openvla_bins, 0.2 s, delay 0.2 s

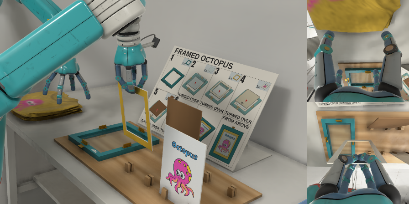R -55 -37 1093, 6 89 45, -9 46 -89, 2, tips 0 -7 123, 8 0 123, 0 9 123, -9 0 123. L -288 -26 1353, -6 94 32, 11 -31 94, 126, tips 0 72 123, 73 0 123, 0 -73 123, -73 0 123. Base. Camera 1300, 7 -94 -33

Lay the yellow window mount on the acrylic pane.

119 121 156 138 130 120 0 128 128 128 128 128 128 128 128 128 128 128 128 128 128 128 128 128 128 255 128 128 128 128 128 128 128 128 128 128 128 128 128 128 128
